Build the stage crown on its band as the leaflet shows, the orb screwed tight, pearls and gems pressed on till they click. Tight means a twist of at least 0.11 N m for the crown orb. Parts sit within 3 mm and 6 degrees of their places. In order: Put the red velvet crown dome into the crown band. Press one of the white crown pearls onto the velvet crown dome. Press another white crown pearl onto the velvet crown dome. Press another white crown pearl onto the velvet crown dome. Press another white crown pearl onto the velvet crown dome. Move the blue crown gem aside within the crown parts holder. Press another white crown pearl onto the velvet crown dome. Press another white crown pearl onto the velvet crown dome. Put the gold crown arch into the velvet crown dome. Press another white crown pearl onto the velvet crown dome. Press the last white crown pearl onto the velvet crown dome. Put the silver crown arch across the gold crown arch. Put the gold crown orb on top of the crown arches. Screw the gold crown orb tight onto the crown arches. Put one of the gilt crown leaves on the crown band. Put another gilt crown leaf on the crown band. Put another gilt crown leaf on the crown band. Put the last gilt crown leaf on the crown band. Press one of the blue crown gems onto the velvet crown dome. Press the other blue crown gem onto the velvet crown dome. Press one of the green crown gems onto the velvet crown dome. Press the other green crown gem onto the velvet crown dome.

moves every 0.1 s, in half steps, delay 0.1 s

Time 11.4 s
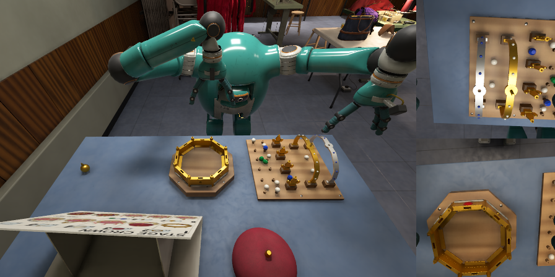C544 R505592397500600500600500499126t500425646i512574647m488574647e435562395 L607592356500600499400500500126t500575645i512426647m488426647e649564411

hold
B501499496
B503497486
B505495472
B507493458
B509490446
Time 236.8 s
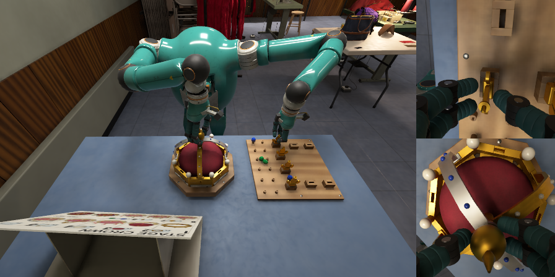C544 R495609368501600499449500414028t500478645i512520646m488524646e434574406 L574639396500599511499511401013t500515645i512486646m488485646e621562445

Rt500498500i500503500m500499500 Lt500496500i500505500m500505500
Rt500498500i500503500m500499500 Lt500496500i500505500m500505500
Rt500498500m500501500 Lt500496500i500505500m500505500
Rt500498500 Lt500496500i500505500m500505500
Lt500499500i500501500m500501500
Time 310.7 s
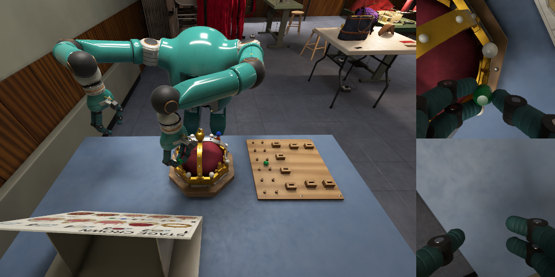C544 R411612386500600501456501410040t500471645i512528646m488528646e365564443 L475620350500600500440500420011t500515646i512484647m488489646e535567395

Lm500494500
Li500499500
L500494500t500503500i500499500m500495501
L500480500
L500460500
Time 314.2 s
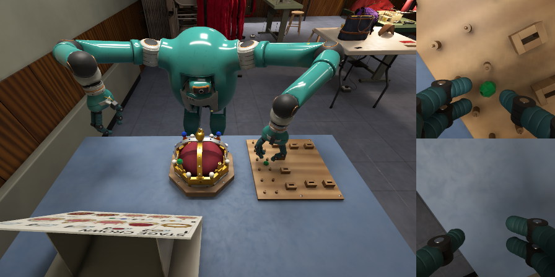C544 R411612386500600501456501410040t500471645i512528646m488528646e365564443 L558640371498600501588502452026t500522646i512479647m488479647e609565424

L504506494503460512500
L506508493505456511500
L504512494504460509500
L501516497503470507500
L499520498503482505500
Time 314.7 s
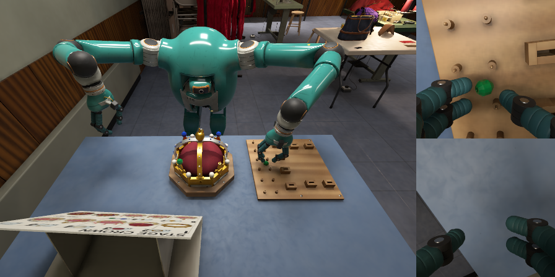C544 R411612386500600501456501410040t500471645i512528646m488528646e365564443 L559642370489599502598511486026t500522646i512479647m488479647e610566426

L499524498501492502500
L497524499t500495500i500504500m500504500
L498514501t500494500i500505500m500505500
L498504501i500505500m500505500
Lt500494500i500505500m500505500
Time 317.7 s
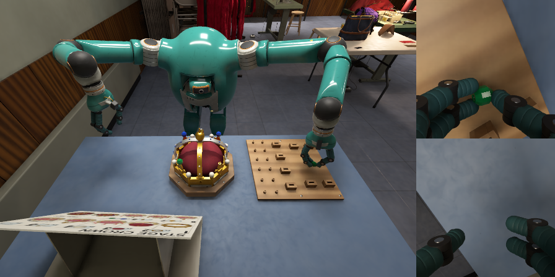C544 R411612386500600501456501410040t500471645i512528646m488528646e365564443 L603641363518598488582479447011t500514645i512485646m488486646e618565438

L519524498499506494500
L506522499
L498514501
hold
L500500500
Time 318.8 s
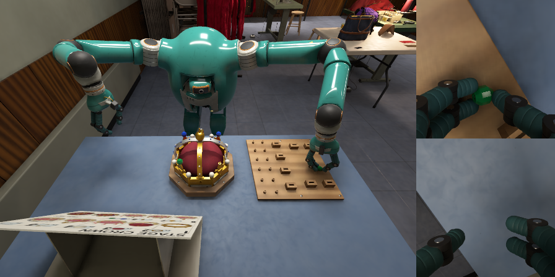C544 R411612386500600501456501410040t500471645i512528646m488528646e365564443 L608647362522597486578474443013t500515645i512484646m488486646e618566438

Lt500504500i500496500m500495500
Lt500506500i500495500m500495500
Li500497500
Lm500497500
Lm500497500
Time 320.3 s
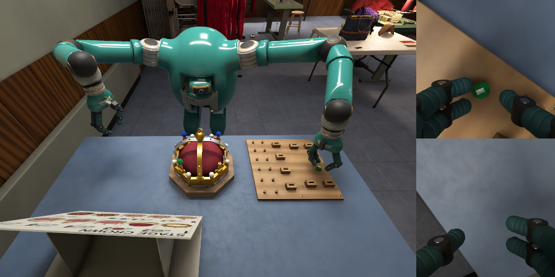C544 R411612386500600501456501410040t500471645i512528646m488528646e365564443 L608642362514598490547484413026t500522646i512479646m488479647e618564438

L504498498514568507500
L503498496512568507500
L503498496511566508500
L504498498509566509500
L504498498507566510500
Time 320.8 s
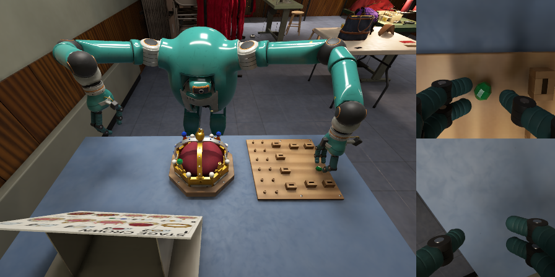C544 R411612386500600501456501410040t500471645i512528646m488528646e365564443 L608642362504600497487497401026t500522646i512479646m488479647e617566436

L504500498504560509500t500496499i500503499m500503499
L504500498504554509500t500495498i500504499m500504499
L503500496503544507500t500496499i500503499m500503499
L501502497503534505500t500501501i500499501m500499501
L502502499502524504500m500499501
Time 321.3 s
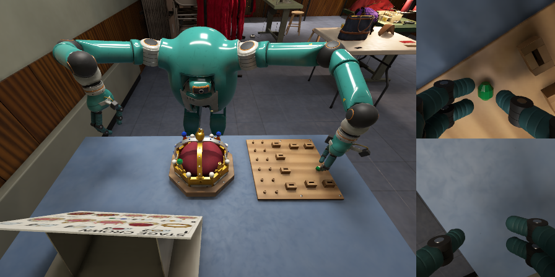C544 R411612386500600501456501410040t500471645i512528646m488528646e365564443 L609642361496600502439499421019t500518644i512482646m488482646e616567433

L502502499499514503500
L500502500499506503500
hold
hold
hold
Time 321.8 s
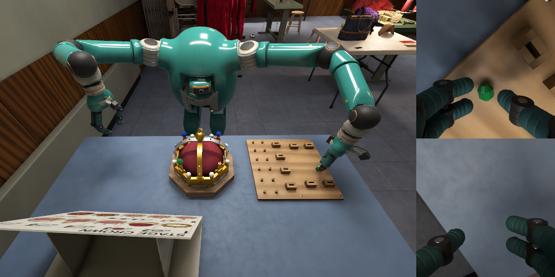C544 R411612386500600501456501410040t500471645i512528646m488528646e365564443 L609642361493600503430497429023t500520646i512480647m488480647e616568433

L500512500499500498500
L497524499
L496526502
L498520501
hold
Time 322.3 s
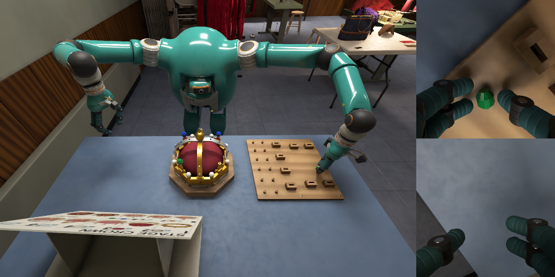C544 R411612386500600501456501410040t500471645i512528646m488528646e365564443 L609647361494600503430498429023t500520646i512480647m488480647e616569432

hold
Lt500495500i500505500m500504500
Lm500505500
Lt500494500i500506500m500505500
Lt500494500i500506500m500505500
Lt500499500i500506500m500501500
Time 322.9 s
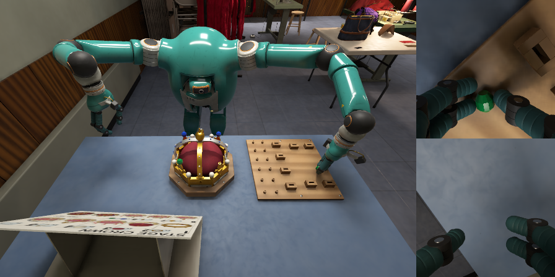C544 R411612386500600501456501410040t500471645i512528646m488528646e365564443 L609647361494600503430498429015t500516646i512485647m488484647e616570432

Li500506500
L500502500i500506499
Li500506499
Lt500496499i500501499m500503499
Lt500493497i500502498m500505498
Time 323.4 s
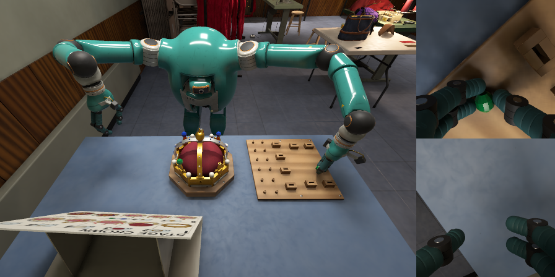C544 R411612386500600501456501410040t500471645i512528646m488528646e365564443 L609647361494600503430498429010t500516646i512493646m488484647e616570432

L500500500499500498500t500493497m500506498
L498498501496500491500i500502499
L496498502494500483500m500507498
L496498502492500477500t500496499
L498496501490500474500
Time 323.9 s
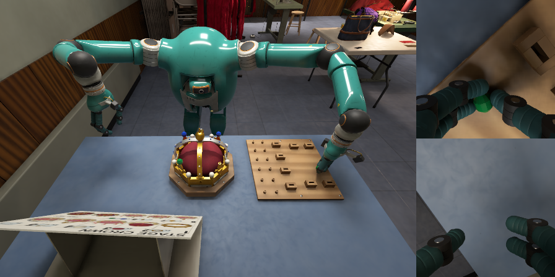C544 R411612386500600501456501410040t500471645i512528646m488528646e365564443 L608647361501600500429500429007t500513645i512495645m488484647e616569433

L496498502487500473500e502486508
L495500503487500473500
L495498503488500470500
L497500504488500470500
L496500502486500469500
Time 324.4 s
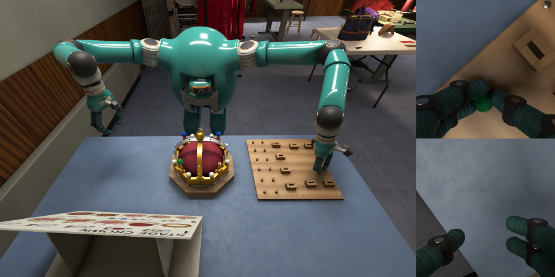C544 R411612386500600501456501410040t500471645i512528646m488528646e365564443 L608647362526596489431510428007t500513645i512495645m488484647e617566435

L496500502486500469500
L495500503487500468500
L495502503487500468500
L495504503487500468500
L495502503487500468500
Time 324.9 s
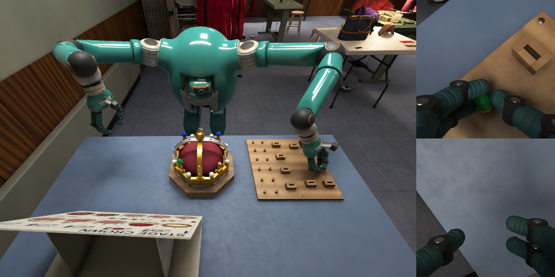C544 R411612386500600501456501410040t500471645i512528646m488528646e365564443 L607646362552582477435520427007t500513645i512495645m488484647e615568432

L494502501486500469500
L496504500486500469500
L496504502488500470500e478516466
L496502502488500470500
L496502502487500473500
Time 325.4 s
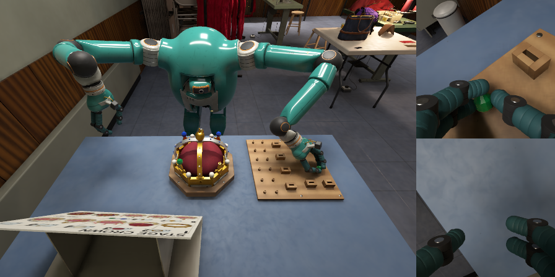C544 R411612386500600501456501410040t500471645i512528646m488528646e365564443 L606647362573561468442528423007t500513645i512495645m488484647e611572425

L497506504488500475500
L496504502489500476500
L496504500492500479500
L498504501496500486500
hold
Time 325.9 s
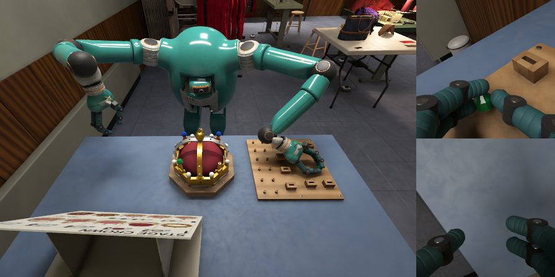C544 R411612386500600501456501410040t500471645i512528646m488528646e365564443 L606647362584539462449533420007t500513645i512495645m488484647e606578418

hold
Lt500497499m500506498
Lt500499499m500502499
Lt500501500i500499500m500499500
Lt500502500i500497500m500498500
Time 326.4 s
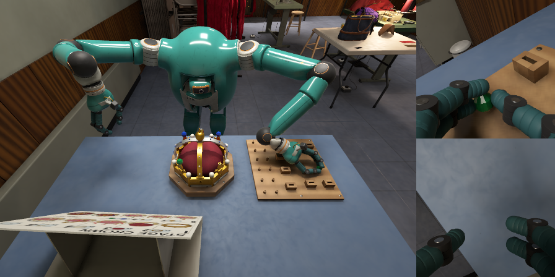C544 R411612386500600501456501410040t500471645i512528646m488528646e365564443 L606647363585537462450533420008t500514645i512495645m488484647e605579417

Lt500503500i500496500m500497500
Lt500505500i500495500m500496500
Lt500505500i500489501m500496500
Lm500499500
Li500491501
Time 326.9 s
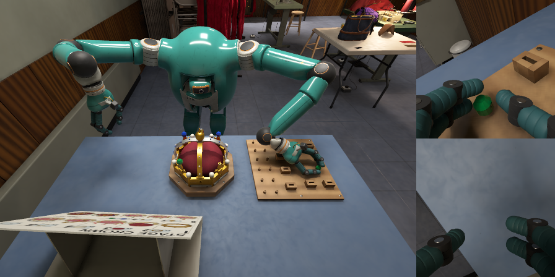C544 R411612386500600501456501410040t500471645i512528646m488528646e365564443 L606647363585537462450533420019t500519645i512488645m488479647e605579417

Li500495501m500502499
hold
L493496503502500504500
L487490506503500512500i500499501m500499500
L495486503510498526500m500499500
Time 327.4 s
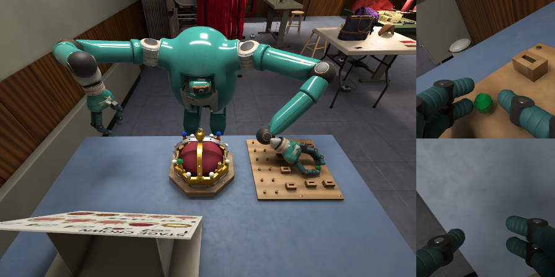C544 R411612386500600501456501410040t500471645i512528646m488528646e365564443 L605647363584539463449533420023t500521645i512481646m488481646e605579417

L504484498516498539500i500499500
L507482497521498554500
L510480498523496564500
L512478497525496568500
L511480495526496570500
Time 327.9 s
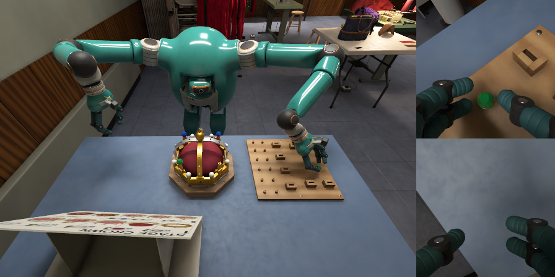C544 R411612386500600501456501410040t500471645i512528646m488528646e365564443 L605643363558578475439521424024t500521645i512480646m488480646e614569430

L511482495526496565500
L510484493523498558500
L506488495518498549500
L505494497516498539500
L504498498512498525500
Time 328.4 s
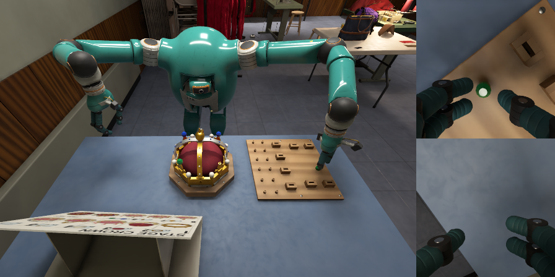C544 R411612386500600501456501410040t500471645i512528646m488528646e365564443 L607639362510599495435503424024t500521645i512480646m488480646e617565436

L502500499507500514500
L500500500503500507500
hold
hold
hold
L499514503
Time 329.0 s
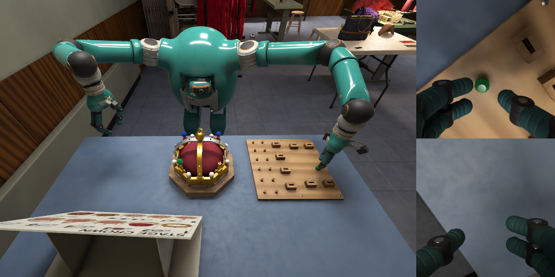C544 R411612386500600501456501410040t500471645i512528646m488528646e365564443 L607639362500600500435500424024t500521645i512480646m488480646e617566435

L498526505e499500498
L499532507499500498500
L499530503
L501528502
L500520500
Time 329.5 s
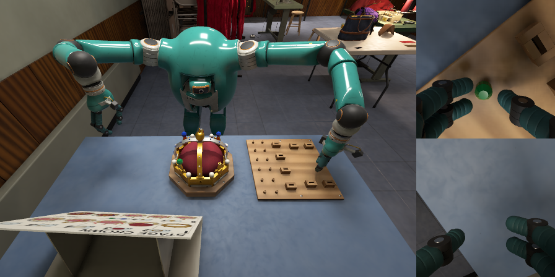C544 R411612386500600501456501410040t500471645i512528646m488528646e365564443 L607645363501600500435500424024t500521645i512480646m488480646e617567435

L500510500
hold
Lt500501500
Lt500495500i500505500m500505500
hold
hold
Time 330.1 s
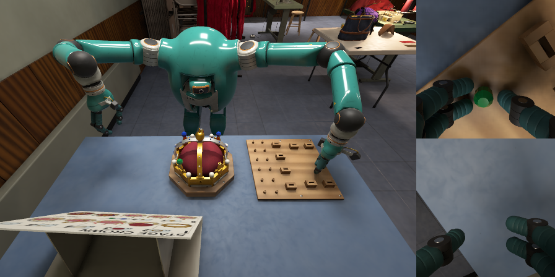C544 R411612386500600501456501410040t500471645i512528646m488528646e365564443 L607648363501600500435500424020t500519646i512482646m488481647e616568434

Lt500495500i500505500m500505500
Lt500495500i500505500m500505500
Lt500495500m500505500
Lt500498499i500501499m500501499
Lt500494497i500504498m500504498
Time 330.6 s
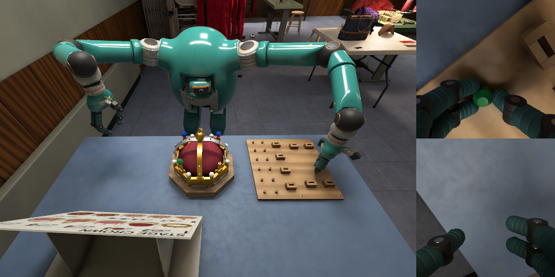C544 R411612386500600501456501410040t500471645i512528646m488528646e365564443 L607648363501600500435500424011t500514646i512486647m488486647e616568434

Lt500490495i500507497m500507497
Lt500489495i500508497m500508497
Li500509497
hold
hold
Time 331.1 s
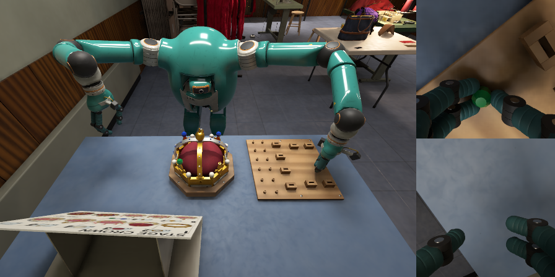C544 R411612386500600501456501410040t500471645i512528646m488528646e365564443 L607648363501600500435500424008t500512645i512486646m488487646e616568434

L498484501
L493468499
L474460497
L450462492
L422462488
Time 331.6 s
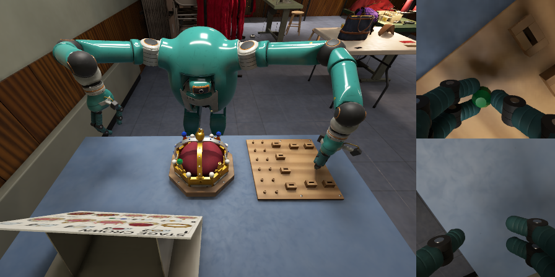C544 R411612386500600501456501410040t500471645i512528646m488528646e365564443 L603641362501600500435500424008t500512645i512486646m488488646e616566435

L400462485t500493497i500508497m500504499
L390460483t500494498i500507497m500503499e471486463
L386462483
L384462484
L384464484
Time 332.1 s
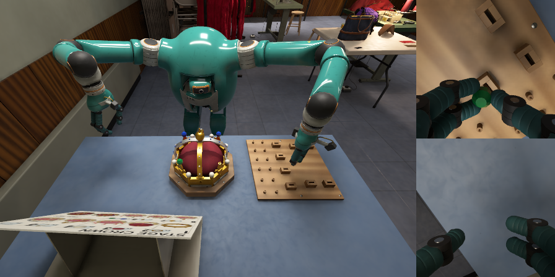C544 R411612386500600501456501410040t500471645i512528646m488528646e365564443 L575630358501600500435500424008t500513645i512486646m488488646e610563426

L384464484501500502500
L382464484e440486447
L383464482
L384462484
L384462484
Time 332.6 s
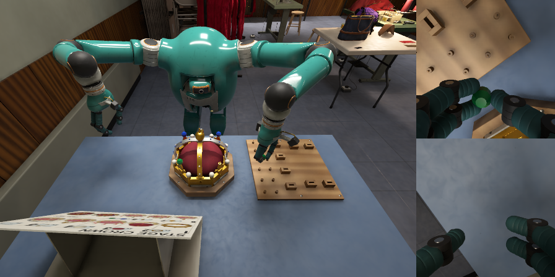C544 R411612386500600501456501410040t500471645i512528646m488528646e365564443 L543620354500600500435500424008t500513645i512486646m488489646e595561412

L386466483
L396472485
L408478488
L429488489e439488482
L450498492m500501500e454494486
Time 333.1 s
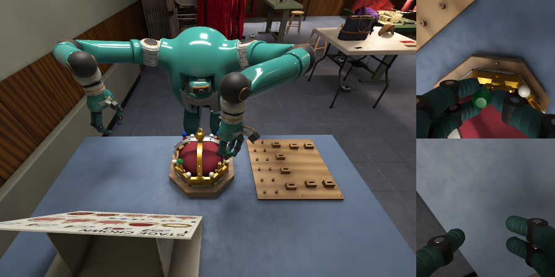C544 R411612386500600501456501410040t500471645i512528646m488528646e365564443 L515613351500600500435500424008t500512645i512486646m488489646e573559400

L471508496
L486514498
L496508500
L500504500
hold
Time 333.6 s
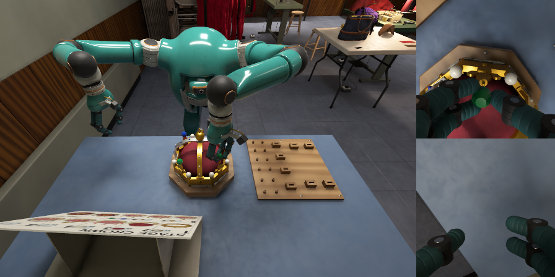C544 R411612386500600501456501410040t500471645i512528646m488528646e365564443 L509614350500600500435500424008t500512645i512486646m488488646e566559398

hold
L500502500
L500506500
L500510500
L500512500m500504499
